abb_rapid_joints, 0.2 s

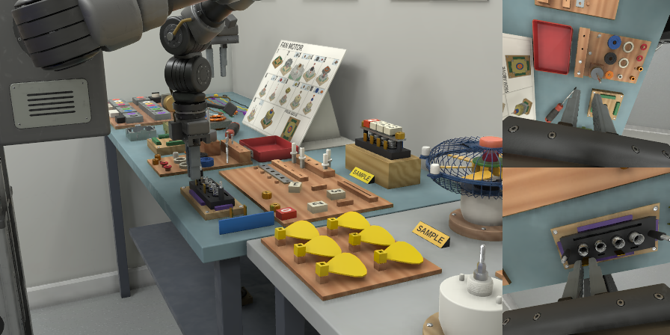R joints 106 -15 -115 121 -57 -1 38, 308 28 908, 0 0 -100, 7 -100 0, 11. L joints 134 46 -129 120 -71 22 -113, 450 350 1074, 0 0 -100, -100 0 0, 21. Torso joints 748. Base. Camera 69 -1175 1274, 28 92 -28, 95 -30 -3
T_ROB_R: MoveAbsJ [106.0,-14.7,-114.8,121.0,-57.3,-0.5,37.9], vmax, fine, tool0;
T_ROB_R: g_MoveTo 10.9;
T_ROB_L: MoveAbsJ [133.7,46.4,-129.2,119.8,-71.5,22.2,-113.3], vmax, fine, tool0;
T_ROB_L: g_MoveTo 20.7;
Set_torso [747.8];
Set_base [0.0,0.0,0.0];

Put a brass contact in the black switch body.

T_ROB_R: MoveAbsJ [105.3,-14.9,-115.4,120.5,-57.2,-1.1,37.5], vmax, fine, tool0;
T_ROB_R: g_MoveTo 0.0;
T_ROB_L: MoveAbsJ [133.7,46.4,-129.2,119.7,-71.5,22.2,-113.4], vmax, fine, tool0;
